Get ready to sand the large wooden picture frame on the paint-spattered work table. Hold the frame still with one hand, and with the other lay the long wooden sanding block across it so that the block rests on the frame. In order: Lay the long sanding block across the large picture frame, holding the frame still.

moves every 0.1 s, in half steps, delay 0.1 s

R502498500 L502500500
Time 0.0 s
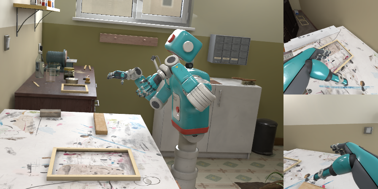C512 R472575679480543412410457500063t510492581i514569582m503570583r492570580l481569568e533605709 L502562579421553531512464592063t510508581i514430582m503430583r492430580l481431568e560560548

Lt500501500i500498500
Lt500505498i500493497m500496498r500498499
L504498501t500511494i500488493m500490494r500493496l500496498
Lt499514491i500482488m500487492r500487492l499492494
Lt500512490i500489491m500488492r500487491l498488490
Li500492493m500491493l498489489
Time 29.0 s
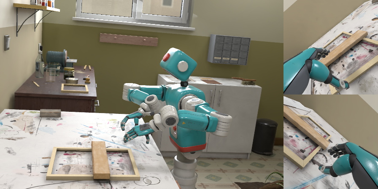C512 R494612599483592465404476483034t510509582i513553583m503553583r492553580l482555572e493583663 L504606543479593532597516516063t510512579i513426580m503426581r492426578l482427565e579584548

R495488536
R498496518
hold
hold
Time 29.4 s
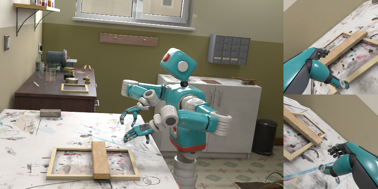C512 R493610606483592466404476483034t510509582i514553583m503553583r492553580l482555572e492582668 L504606543479593532597516516063t510512579i513426580m503426581r492426578l482427565e579584548

hold
hold
hold
L502498502
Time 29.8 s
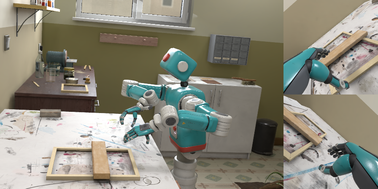C512 R493610606483592466404476483034t510509582i514553583m503553583r492553580l482555572e492582668 L504606543479593532597516516063t510512579i513426580m503426581r492426578l482427565e579584548

hold
hold
hold
hold
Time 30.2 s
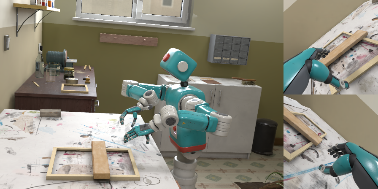C512 R493610606483592466404476483034t510509582i514553583m503553583r492553580l482555572e492582668 L503606543479593532597516516063t510512579i513426580m503426581r492426578l482427565e579584548

done
